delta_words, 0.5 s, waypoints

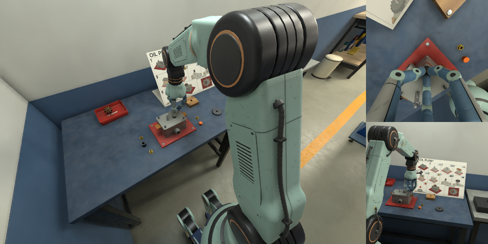R -32 460 489, 0 100 0, 75 0 -66, 6, tips 0 -12 145, 9 4 145, -10 5 145. Camera 554, 0 76 65, 100 0 0

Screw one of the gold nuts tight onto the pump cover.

R left 1 up 17 ccw 44 open 8t500497500i504503501m496503500
